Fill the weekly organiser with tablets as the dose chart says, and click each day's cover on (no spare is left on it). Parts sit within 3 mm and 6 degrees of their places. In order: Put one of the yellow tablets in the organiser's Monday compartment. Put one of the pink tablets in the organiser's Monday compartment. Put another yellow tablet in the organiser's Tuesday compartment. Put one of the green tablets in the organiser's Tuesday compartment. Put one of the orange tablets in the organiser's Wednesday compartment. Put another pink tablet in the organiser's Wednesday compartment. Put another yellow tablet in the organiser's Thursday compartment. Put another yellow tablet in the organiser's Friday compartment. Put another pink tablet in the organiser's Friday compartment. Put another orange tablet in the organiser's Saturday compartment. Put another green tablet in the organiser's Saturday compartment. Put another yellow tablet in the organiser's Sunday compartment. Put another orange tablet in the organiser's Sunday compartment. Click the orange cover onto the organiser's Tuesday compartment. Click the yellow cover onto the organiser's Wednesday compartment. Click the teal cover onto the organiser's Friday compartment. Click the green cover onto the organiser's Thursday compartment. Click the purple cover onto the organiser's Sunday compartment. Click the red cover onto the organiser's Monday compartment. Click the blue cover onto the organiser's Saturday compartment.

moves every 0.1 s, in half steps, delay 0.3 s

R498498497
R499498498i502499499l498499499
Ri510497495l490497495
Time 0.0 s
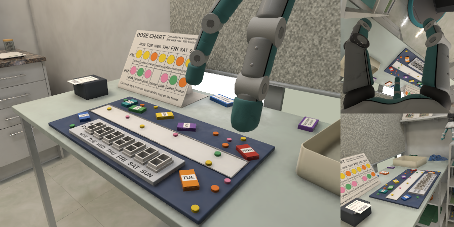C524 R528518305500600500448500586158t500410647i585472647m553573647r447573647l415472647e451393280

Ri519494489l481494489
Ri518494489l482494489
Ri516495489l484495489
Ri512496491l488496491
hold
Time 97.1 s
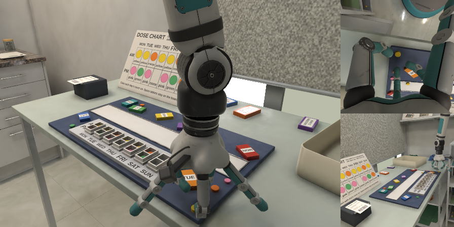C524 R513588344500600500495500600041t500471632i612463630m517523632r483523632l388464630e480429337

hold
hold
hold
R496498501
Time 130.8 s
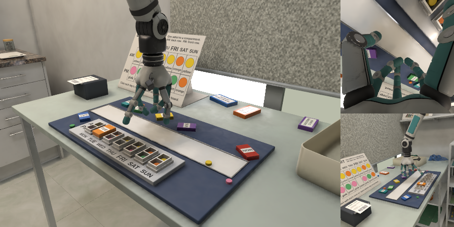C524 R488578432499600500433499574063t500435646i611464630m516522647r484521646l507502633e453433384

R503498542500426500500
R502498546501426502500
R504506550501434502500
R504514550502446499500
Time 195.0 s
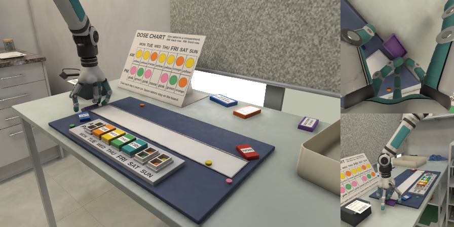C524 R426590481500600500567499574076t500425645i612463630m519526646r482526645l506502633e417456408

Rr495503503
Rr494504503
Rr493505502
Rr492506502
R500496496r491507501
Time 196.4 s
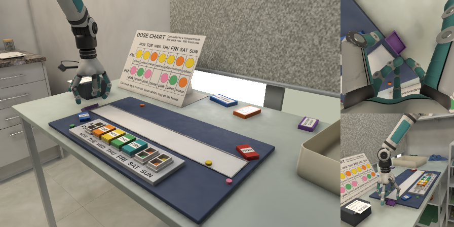C524 R426583481500600500567499574072t500435646i612463630m519526647r480528647l506502633e417450407

Rt500474492m495494498r505493499l509503488
Rt500476492m497496499r505494499l505502491
Rt500484494l503501493
Rt500490496l502500494
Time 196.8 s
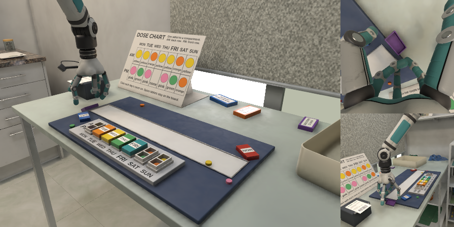C524 R426583481500600500567499574074t500415643i612463630m514519647r485521648l517506621e417450407

Rt500492497l501500494
Rt500493497l501500495
Rt500493497l501500495
Rt500493497l500500495
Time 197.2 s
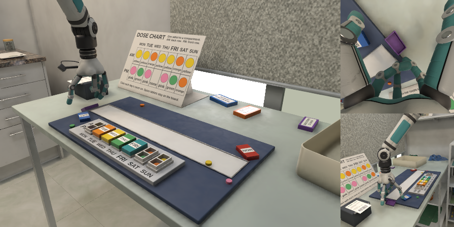C524 R426583481500600500567499574080t500397637i612463630m512517647r488517647l521507612e417450407

Rt500493497l500500495
Rt500493496l500500495
R499494498t500492494l500500495
R495484498498490501500t500491492l500500495
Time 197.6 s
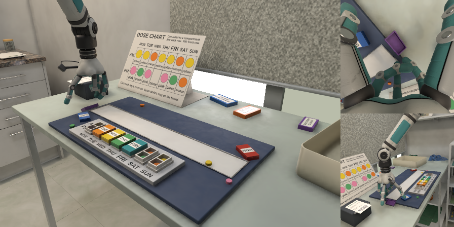C524 R426583481500600500567499574087t500387633i612463630m512517647r488516647l521507605e417450407

R489476498498476501500t500492493l500500495
R487480499499452503500l499500495
R489490500497432503500l499500495
R489494500496424501500t500501501l499500495
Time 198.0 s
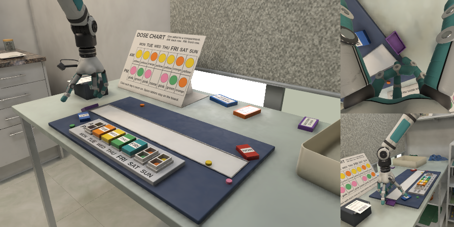C524 R425580482500600500560500580094t500377625i612463630m512517647r488516647l521507600e416449406

R487496501496422500500
R487498501496420500500
R489500498498420501500
R489500498497422499500t500500499
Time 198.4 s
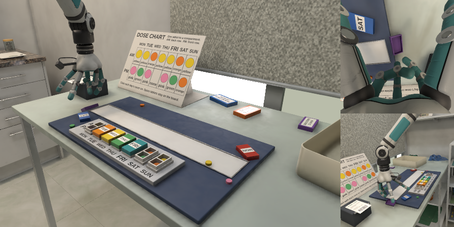C524 R422579482500600497509503600094t500376624i612463630m512517647r488516647l520507594e415449407

R489500498497422497500
R487506499497426497500t500499499
R489512500497436499500
R491524499497462499500
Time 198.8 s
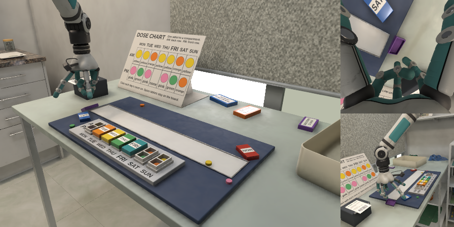C524 R420580482503600495450506586092t500379626i612463630m512517647r488516647l520507593e412451407

R495530498
R497520497502498499500
hold
hold
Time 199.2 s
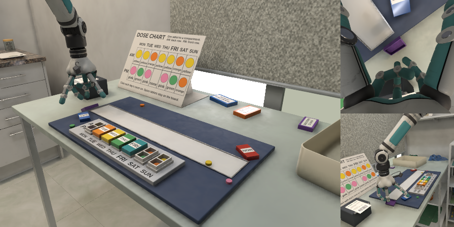C524 R418585483506600494426508567095t500375623i612463630m512517647r488516647l520507593e410455409

hold
R499506498
R499516498
R501520497
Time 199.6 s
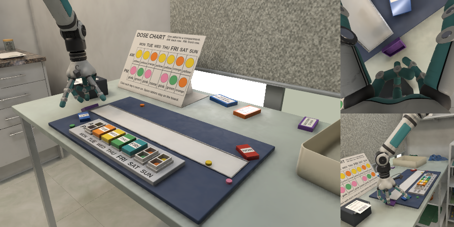C524 R418586482506600495426508567095t500375623i612463630m512517647r488516647l520507593e410455409

R501520497
R500520496
R502516493
R508510488
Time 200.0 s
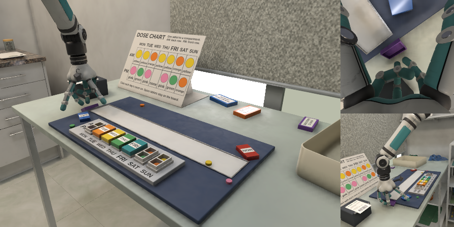C524 R418590483506600495426508567095t500375623i612463630m512517647r488516647l520507593e410459410

R515502484
R517498483
R517498483
R516498481
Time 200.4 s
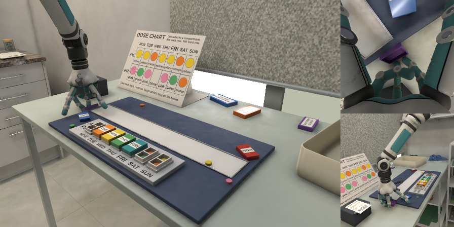C524 R419593481506600495426508567095t500375623i612463630m512517647r488517647l520507593e411460410

R515496484m500499500
hold
R502498495
hold
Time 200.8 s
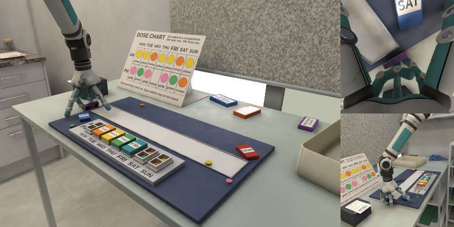C524 R423593478506600495426508567095t500375623i612463630m512517647r488517647l520507593e413458409

hold
hold
R489494506
R482488513
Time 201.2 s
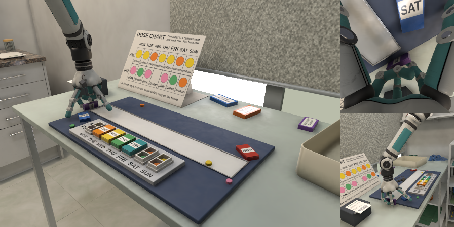C524 R423593477506600495426508567094t500375623i612463630m512516647r488517647l520507593e414457409

R485476510
R494466502
R502460495
R507462491
